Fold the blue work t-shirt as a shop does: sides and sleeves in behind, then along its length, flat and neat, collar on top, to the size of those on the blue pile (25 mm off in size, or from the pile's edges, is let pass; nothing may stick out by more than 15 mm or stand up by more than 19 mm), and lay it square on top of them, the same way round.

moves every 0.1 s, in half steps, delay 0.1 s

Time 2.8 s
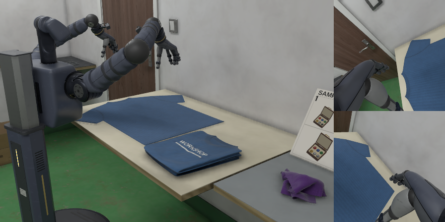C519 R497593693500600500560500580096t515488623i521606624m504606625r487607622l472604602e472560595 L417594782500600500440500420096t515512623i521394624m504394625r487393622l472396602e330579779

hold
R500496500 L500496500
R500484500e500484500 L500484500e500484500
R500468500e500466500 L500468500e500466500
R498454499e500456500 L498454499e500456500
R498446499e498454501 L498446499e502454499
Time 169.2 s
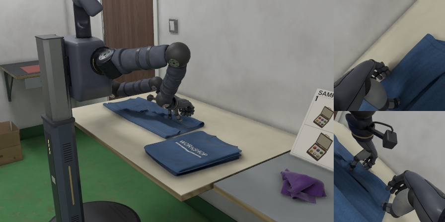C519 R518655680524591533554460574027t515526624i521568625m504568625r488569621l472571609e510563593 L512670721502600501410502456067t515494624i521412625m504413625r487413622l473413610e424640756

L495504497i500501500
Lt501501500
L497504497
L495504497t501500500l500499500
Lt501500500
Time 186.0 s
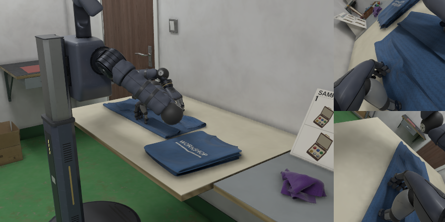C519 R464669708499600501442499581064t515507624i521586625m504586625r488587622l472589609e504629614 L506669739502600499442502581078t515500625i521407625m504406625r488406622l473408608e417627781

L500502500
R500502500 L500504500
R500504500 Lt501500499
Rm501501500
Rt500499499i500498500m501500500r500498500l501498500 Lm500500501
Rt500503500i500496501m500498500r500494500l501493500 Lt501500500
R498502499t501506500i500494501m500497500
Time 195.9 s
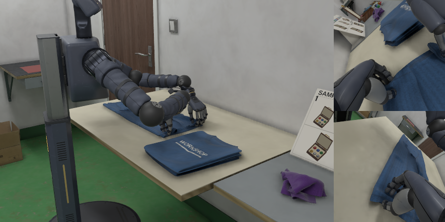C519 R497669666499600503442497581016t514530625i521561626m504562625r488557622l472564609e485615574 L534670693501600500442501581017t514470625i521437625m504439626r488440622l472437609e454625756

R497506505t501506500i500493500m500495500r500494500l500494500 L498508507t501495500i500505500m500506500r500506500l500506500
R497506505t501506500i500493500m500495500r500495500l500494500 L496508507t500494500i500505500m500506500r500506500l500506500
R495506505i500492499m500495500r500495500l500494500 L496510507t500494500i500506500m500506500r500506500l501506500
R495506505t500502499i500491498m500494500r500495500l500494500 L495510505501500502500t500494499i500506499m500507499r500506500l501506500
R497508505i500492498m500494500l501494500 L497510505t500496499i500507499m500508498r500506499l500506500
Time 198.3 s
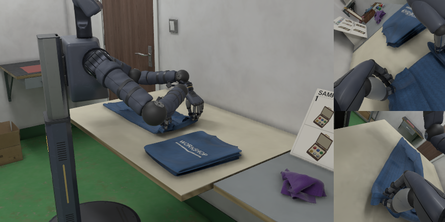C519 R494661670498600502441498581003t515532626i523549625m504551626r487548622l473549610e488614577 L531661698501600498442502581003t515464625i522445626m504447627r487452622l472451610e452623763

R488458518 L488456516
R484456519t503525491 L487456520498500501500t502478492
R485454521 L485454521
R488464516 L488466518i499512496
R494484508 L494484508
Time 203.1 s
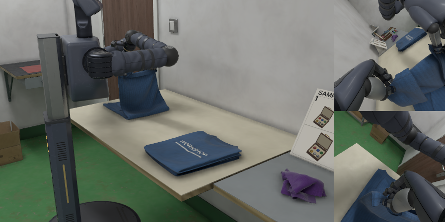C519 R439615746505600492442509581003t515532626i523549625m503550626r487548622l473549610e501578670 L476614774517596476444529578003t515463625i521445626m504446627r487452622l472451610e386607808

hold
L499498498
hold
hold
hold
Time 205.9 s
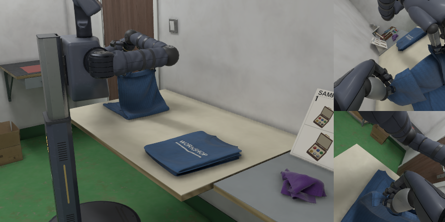C519 R438614747505600493441509580003t515532626i523549625m503550626r487548622l473549610e502578673 L475614775517596476443529577003t515463625i521445626m504446627r487452622l472451610e384608807

R511500493499504498500 L515500488500504500500 B500500514
R512500492500504500500 L519500485500506500500 B500500515
R514500492500506500500 L521498484500506500500 B500500517
R516500489500506500500 L522500483500506500500 B500500517
R518500489500506500500 L524500481499506498500 B500500518
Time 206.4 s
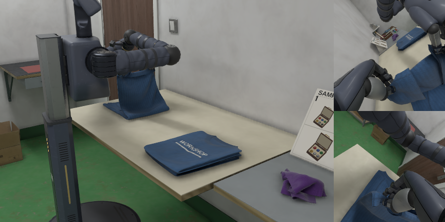C519 R437615748506600492440510579003t515532626i523549625m503550626r487548622l473549610e504578676 L474614776517596476443529576003t515463625i521445626m504446627r487452622l472451610e384611806

R518498489500508500500 L523500479499506498500 B500500519
R520498488500508500500 L526498481500506500500 B500500521
R520500488500506500500 L528498480500508500500 B500500521
R520500488500508500500 L527500478500508500500 B500500522
R522500488500508500500 L529500476500508500500 B500500522
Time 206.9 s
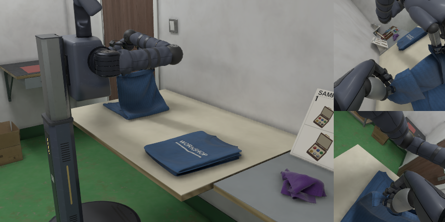C519 R437614748506600493440509579003t515532626i523549625m503550626r487548622l473549610e507578680 L473614776518596476442530576003t515463625i521445626m504446627r487452622l472451610e384613804

R521500486500508500500 L531498475500508500500 B500500523
R523500485500510500500 L532500475500508500500 B500500523
R525498487500510500500 L532500475500508500500 B500500524
R523498487500508500500 L532500475500510500500 B500500524
R523500485500508500500 L532500475500510500500 B500500524
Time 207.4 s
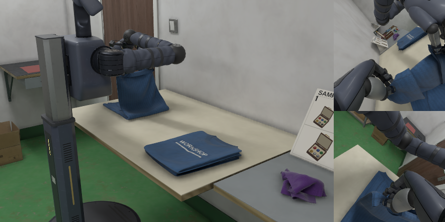C519 R436614748506600493439509579003t515532626i523549625m503550626r487548622l473549610e511579684 L472614777518596476442529576003t515463625i521445626m504446627r487452622l472451610e384614801

R525500485500510500500 L534500474502508499500 B500500524
R525500485500510500500 L534498474499508498500 B500500524
R525500485499510498500 L534498472499510498500 B500500524
R525500485498510499500 L534500474500510500500 B500500524
R525500485498508501500e516494475 L534500474500508500500 B500500524
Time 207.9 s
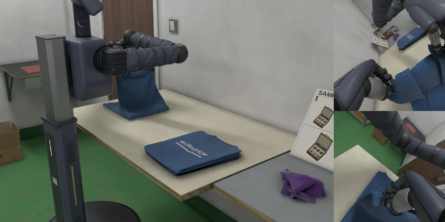C519 R436614748506600492439510579003t515532626i523549625m503550626r487548622l473549610e514579689 L472614777518596477442529576003t515463625i521445626m504446627r487452622l472451610e385614798

R525500487500508500500 L534500474500508500500 B500500523
R525498487500510500500 L534498474500510500500 B500500522
R525498485500510500500 L534498474500510500500 B500500522
R523500485500508500500 L532500475500508500500 B500500521
R521500486500508500500 L531500475500508500500 B500500520
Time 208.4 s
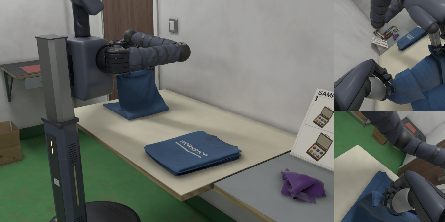C519 R436614748506600493439509579003t515532626i523549625m503550626r487548622l473549610e517578692 L472614777518596476442529576003t515463625i521445626m504446627r487452622l472451610e385612795

R522500488500510500500 L529500478500508500500 B500500519
R522500488500508500500 L529498478501508498500 B500500519
R520500488500508500500 L527500478501508498500 B500500518
R518500489500508500500 L526500481500506500500 B500500517
R518500489499506498500 L524498481500506500500 B500500515
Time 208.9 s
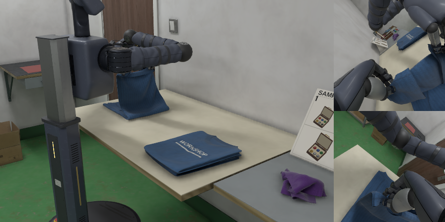C519 R437614748506600493440509579003t515532626i523549625m503550626r487548622l473549610e519578695 L473614776518596477442529576003t515463625i521445626m504446627r487452622l472451610e386611792

R518500489499506498500 L524498481500506500500 B500500514
R516498489500506500500 L524500481500506500500 B500500513
R514498492500506500500 L521500484500506500500 B500500512
R514500492500506500500 L517500485500506500500 B500500510
R512500492500504500500 L515500488500504500500 B500500509
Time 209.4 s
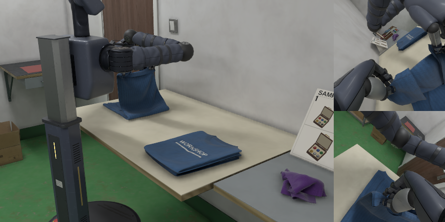C519 R437614748506600493441509580003t515532626i523549625m503550626r487548622l473549610e521578697 L474614775517596476443529577003t515463625i521445626m504446627r487452622l472451610e387610790

R511500493500504500500 L515498488500504500500 B500500508
R509500495 L514498490 B500500506
R507500496500502500500 L512500491500502500500 B500500504
R507500494500502500500 L509500494500502500500 B500500503
R505500496500502500500 L507500494500502500500
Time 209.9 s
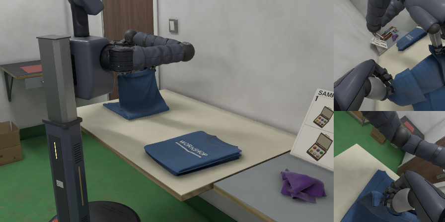C519 R438615747506600493441509580003t515532626i523549625m503550626r487548622l473549610e522578697 L475614775517596476443529577003t515463625i521445626m504446627r487452622l472451610e388609789

R503498497 L505500495500502500500
R501498498500502500500 L503500497
R502500499
L502500499
R500500500
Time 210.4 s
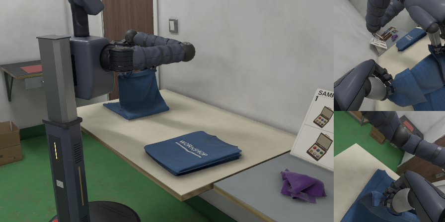C519 R439614747506600493442509581003t515532626i523549625m503550626r487548622l473549610e522578696 L476614774517596476444529577003t515463625i521445626m504446627r487452622l472451610e389609788

hold
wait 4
R484518519 L484520519
R471538539498500499500 L469538539
R465546547 L464546549
R465544547498500499500 L465546547
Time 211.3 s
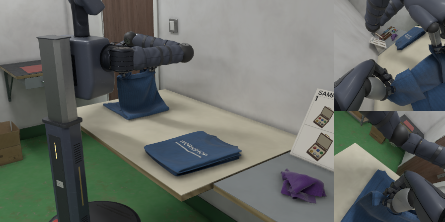C519 R435620752506599492442510581003t515532626i523549625m503550626r487548622l473549610e517582703 L472619779517596476444529577003t515463625i521445626m504446627r487452622l472451610e384612789

R470546541498500499500 L470548541
R473546538 L473548538
R473548538498500499500 L473550538
R471552539497500497500 L471550539
R471554539496500495500 L471552537499500498500
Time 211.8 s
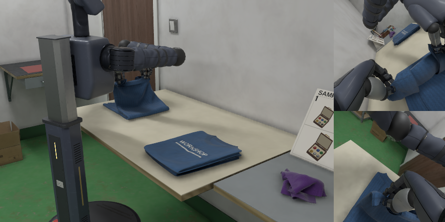C519 R427633764508599488442514580003t515532626i523549625m503550626r487548622l473549610e508589714 L464633791517596476444529577003t515463625i521445626m504446627r487452622l472451610e378616789

R472554535495500497500 L473554537
R475552532495500497500 L478552533
R479548531497500497500e465516524 L481550528500500500500
R481546528497500497500e467512522 L480546526498500499500
R482544524497500497500 L480544526
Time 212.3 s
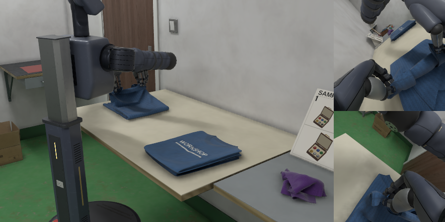C519 R420647773511598484443520580003t515532626i523549625m503550626r487548622l473549610e497594721 L457648800518595475444531577003t515463625i521445626m504446627r487452622l472451610e375619788

R483542521497500497500 L484542523498500499500
R485540521 L486540518
R486536518498500499500 L488536518499500498500
R490532515497500497500e475524507 L490532515499500498500
R494520508e484522502 L492520508
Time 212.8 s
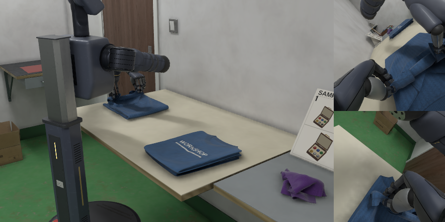C519 R416659779514597481443524579003t515532626i523549625m503550626r487548622l473549610e489600724 L453659806520594473445534576003t515463625i521445626m504446627r487452622l472451610e376620787

L497506503
L500498500500500500500
hold
R500500500
hold
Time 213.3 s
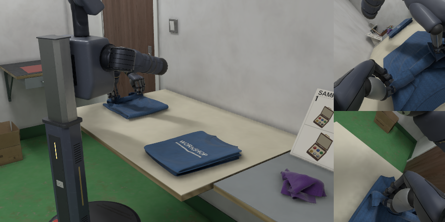C519 R415660779514597480443524579003t515532626i523549625m503550626r487548622l473549610e489602724 L452660806520594473445534576003t515463625i521445626m504446627r487452622l472451610e376620787

L501500502
hold
hold
hold
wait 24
R497504503 L498504501
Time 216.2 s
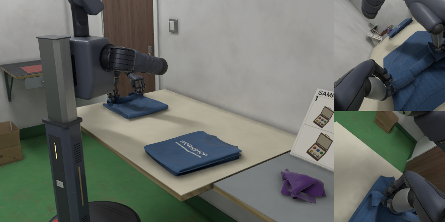C519 R415660779514597480443524579003t515532626i523549625m503550626r487548622l473549610e489602724 L452660807520594473445534576003t515463625i521445626m504446627r487452622l472451610e377620787

R493508506498500499500 L496508501
R491510506 L494510502
R489510507 L495510504
R490510509499500498500 L495510504
R492510508498500499500 L494510502
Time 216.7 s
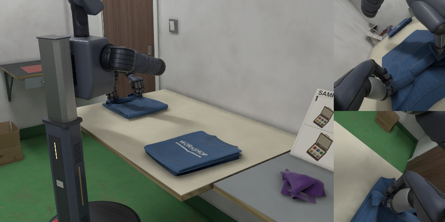C519 R413663781515597479444526578003t515532626i523549625m503550626r487548622l473549610e485603726 L451663807520594473445534576003t515463625i521445626m504446627r487452622l472451610e376620787

R491510506 L494512502498500501500
R491510506e486514502 L494510502
R497506503499502498500e491514498 L498506501
R500502500
R500500500500500500500
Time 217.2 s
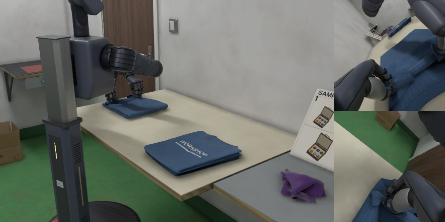C519 R412665782516596477444528578003t515532626i523549625m503550626r487548622l473549610e482605726 L450665808520594472445535576003t515463625i521445626m504446627r487452622l472451610e377620787

hold
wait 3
Rt502522493i497492497m501496498r500502500l499503500 Lt502482493i500509496m500506496r500498500l499497500
Rt501509496i498503500m501506499r500511501l498508501 Lt501495497i500499498m500497498r499489501l498490501
Rt501497499i499517501m501515500r500515501l498521501 Lt500508499i500489499m500487499r500484501l499481501
Rt501492499i499515500m501517499r500516500l500519500 Lt500513500i500487500m501489499r500483500l500480500
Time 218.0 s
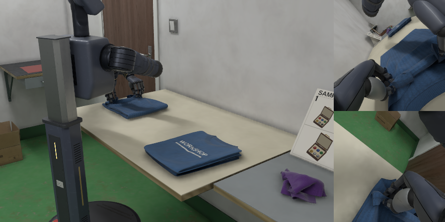C519 R412665782516596477444528578006t515534624i521553627m504556626r487556622l471557611e482605726 L450665808520594472445534576007t515464624i521441625m504442626r487443622l471442610e377620787

Rt501489500i499519498m501515499r501510499l501512499 Lt500515500i500487500m501486499r501488499l501487499
Rt500493500i500511499m500507500r500508499l502505499 Lt500509500i500494500m500493499r500492499l502494499
Ri500506500r500505500l501503499 Lt500503500i500499500m500497500l501498499
Ri500500501 Lt500499500r500498500
R498498501i500499500 L500498500
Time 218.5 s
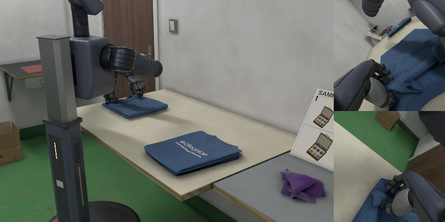C519 R412665782516596477444528578031t515524624i521570626m504570626r487569622l473571609e482605726 L450665808520594472445535576032t515477624i521430625m504430625r487430621l472429609e377620787

R497498503 L499498502
R497498505t500501500 L497498505
R497498505 L495498505
R497498505 L495498505
R495498505 L495496505
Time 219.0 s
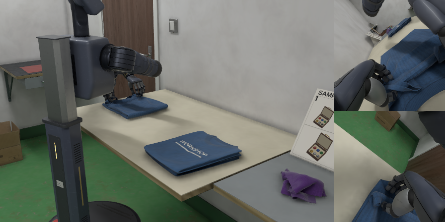C519 R411665784516596477444528578030t515524624i521569625m504570626r487570622l472572609e481605727 L449665809520594472445535576030t515476624i521431625m504431625r488430621l472428609e377620787

R495498505 L497496505
R497498505 L497498505
R497498503 L497498503
R497498503 L497498503
hold
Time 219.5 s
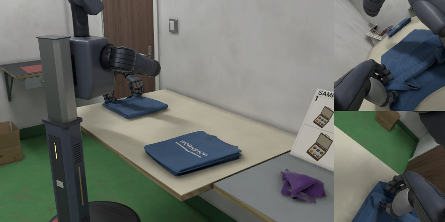C519 R410664785516596477444528578030t515525624i521569625m504570626r487570622l472572609e479605728 L448664810520594472445535576030t515476624i521431625m504431625r488430621l472428609e377619788

hold
L500500500
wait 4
L500500500
hold
R502494499 L500494500
R502484499 L499484498
R501476498 L499476498
R501476496 L501476498
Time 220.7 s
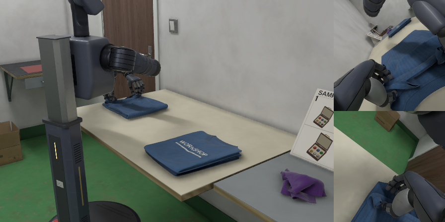C519 R410662785516596477444528578030t515525624i521569625m504570626r487570622l472572609e480603728 L448662810520594472445534576030t515476624i521431625m504431625r488430621l472428609e376619788

R501478498 L503476497
R501478498 L503478495
R505480495502500501500 L503480495503500503500e489494507
R506482492508500506500 L506482492508500506500e488492508
R509482489511500509500 L509482489512500507500
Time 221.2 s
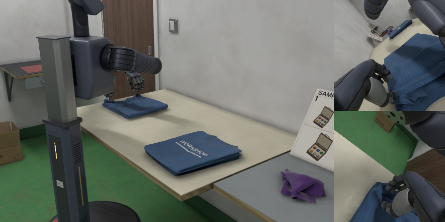C519 R411656784515597479444526579030t515525624i521569625m504570626r487570622l472572609e483601727 L449656809518595474445532577030t515476624i521431625m504431625r488430621l472428609e373617789

R512484484513500509500 L512482484513502509500
R513486480513500509500 L512484482513500509500
R515486477513498509500e541500476 L514486482512500507500
R510490485508498506500 L508492485510500506500
R504496493503500503500 L504494493
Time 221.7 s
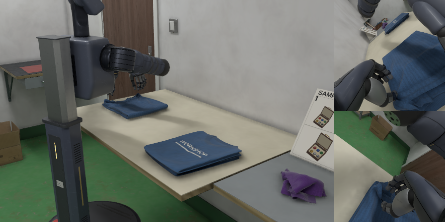C519 R414652779507599491442511581030t515525624i521569625m504570626r487570622l472572609e494602721 L452652805511598485443518580030t515476624i521431625m504431625r488430621l472428609e372617790

hold
hold
L500500500
R505504495505500503500t500504500i500495500m500494500r500495500l500495500 L507506494505500503500t500496500i500505500m500505500r500505500l500505500
R512512484512500507500 L515514486513500509500
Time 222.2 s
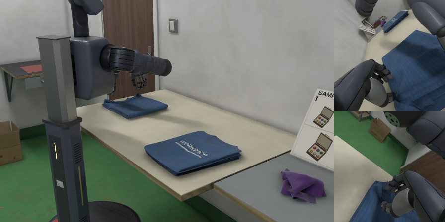C519 R414652779505600492442510581030t515525624i521569625m504570626r487570622l472572609e495603720 L452652805510599487443517580030t515476624i521431625m504431625r488430621l472429609e373617790

R518520476515500510500t500504500m500494499r500494500l500495500 L520518482518500514500i500505500m500505500l500505500
R520522476516500512500t500504500i500496500m500496499r500496500l500496500 L522518482521500515500t500497500i500504500m500504500r500504500l500504500
R517520479518500514500t499500500i500499500m500499500 L521518484521500515500t500497500
R512520482518500514500t500505499i500497499m500498500 L515520488519500516500t500497500
R510520483518500512500t500502500i500499500m500499500 L511518489518500514500i500502500
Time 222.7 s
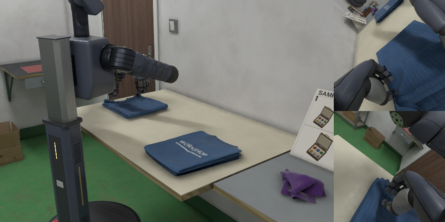C519 R418657774495600508442491581018t515530624i521563625m504563625r487562622l472564609e504613707 L457657801497600504442495581018t515470624i521438626m504438625r488437621l472436609e377616789

R509520487518500512500t500505499i500498500 L509518489520500513500t500493498i500505498m500502499
R504518493513500511500t501509498i500495499m500498499 L507518494515500510500t500499500i500501500m500501500
R501518498t500501500i500499500m500499500 L501516498507500504500i500499500m500499500
R500518500t500497501i500501500m500501500 L498518501i500497501m500499500
R498518501i500503501 L498518501m500499500
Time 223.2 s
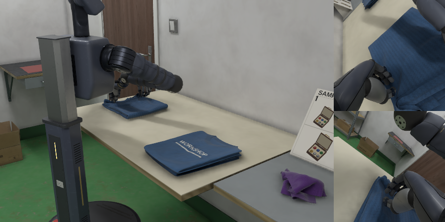C519 R420662772486597519443477579009t516536623i521559625m504560625r487562622l472564609e507620699 L458662800488598517443479580014t515467624i521439625m504438625r488437621l472436609e380616788

R498516501 L500516500
R500514500 L502514499
R502514499 L500514500
R500516500 L500514500
R500512500 L500512500
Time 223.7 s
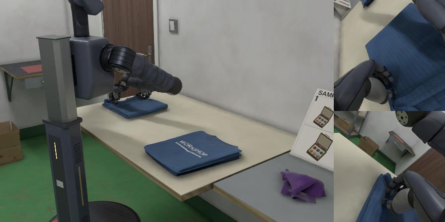C519 R419666772487597518443477579015t515532624i521562625m504562625r487562622l472564609e506622698 L458666800488598517443479580015t515468624i521438625m504438625r488437621l472436609e380618787

hold
hold
hold
L498500501
hold
R498502501499500498500t499494500i500504500m500504500r500505500l500505500 Lt500505501i500495500m500495501r500495500l500495500
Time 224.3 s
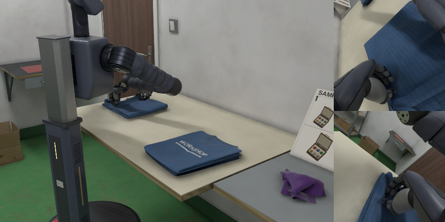C519 R419667772487597518443477579015t515532624i521562625m504562625r487562622l472564609e506622698 L458667800488598517443480580015t515468624i521438625m504438625r488437621l472436609e380618787

R497502503494500493500t499484500i500513500m500513500r500512500l500512500 L497504503495500497500t500513500i499484499m500485500r500490500l500488500
R496502507487500491500t500472499i500519500m500516500r500519500l499519501 L493506506490500494500t500521500i499473499m500478500r500484500l500481501
R494502508488500493500t500462498i500524500m500521501r500524500l499523499 L494502508492500494500t500526500i499465498m500471499r500479501l500477499
R495502505493500496500t501455495i500527500m500523501r501521501l499523496 L495502505495500497500t500526500i499459495m500464498r500473500l499477496
R497504505497500497500t501463493m500521501r500520500l501518494 L497504505496500499500t500520500i499466494m500464495r500481500l500482494
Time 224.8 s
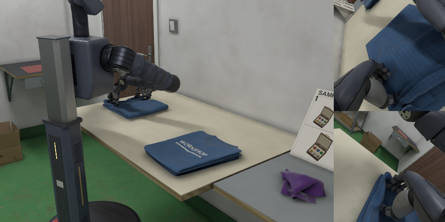C519 R418667774492599511442486580063t515505624i521584626m504582626r487585622l471587609e503619704 L457667801492599511442486580065t515491625i520410625m504413625r487418622l472413609e378619787

R499504504498500499500t502475493i500511500m500516500r500514499l501511495 L497504505496500499500i500478494m500472495r500484499
R497504505498500499500t501489494i500505499m500509499r500509499 L497504505498500499500t500506499i501490495m500482496r500488499
R496502507498500499500t501498498 L496502507498500499500i501507504m500492499r500491499l500498499
R495500505t500503501 L495502505498500499500i501515507m500500501r500495499
R497500503499500498500t501508504i500501500 L497502505i501513506m500505503r500501500
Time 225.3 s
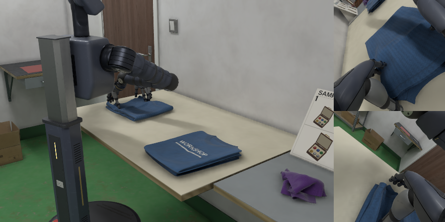C519 R417668775494599508442490581096t516473616i521602625m504602625r488603622l472600605e501618707 L456668803494600507442490581096t515508624i520387621m504380620r487393621l472398604e378619787

R497502505t501510505 L497502505499500498500i501510503m500509503r500504501
R496504507498500499500t499512505 L496502507i501508503m500510503
R495504505t498512504 L494502508498500501500i500507502m499511502
R495504505t498512504 L494502508498500501500m499510502r500501500
R496504507500500500500t499511504 L496504507i500504501m499509502
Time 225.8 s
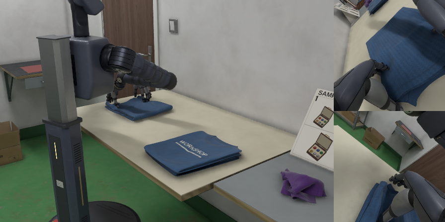C519 R416668776496600507442492581096t515485621i521602625m504602625r488603622l472600605e500617709 L455668804495600505442493581096t515508624i521399626m504392624r487397622l472398604e377619788

R496502507t499510504 L496504507500500500500m500508502
R498502507500500500500t500510503 L496502507i500501500
R498504507t500509502 L494502508500500500500i500499500m500506501
R496504507500500500500 L494504508i500498500
R496504507t501506501 L496504507500500500500i500497499
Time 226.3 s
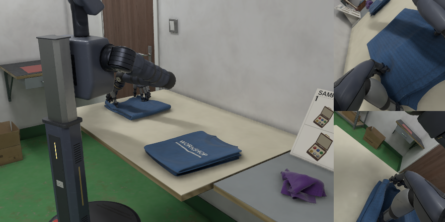C519 R416668777496600506442493581095t514492624i521602625m504602625r488603622l472600605e498617710 L454668805496600504442494581094t515508624i521401626m504398625r487397622l472398604e377619788

R496504507500500500500 L496502507
R498502507 L496502507500500500500i500497499
R498502507t501504501 L496504507i501495498
R495504505t501503501 L496504507i501494498m501503500
R495504505t501502501 L496502507500500500500i501493498m501502500
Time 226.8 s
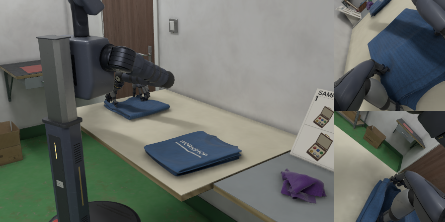C519 R415668779497600505442494581093t515494624i521602625m504602625r488603622l472600604e497616712 L453668807497600503442496581093t515508624i521402626m504399626r487397622l472398604e376619788

R495502505500500500500 L496502507
R496502507 L496504507i500493497
R496504507t502503500 L496504507
R497504505 L497502505i500498499
L497502505m500502501
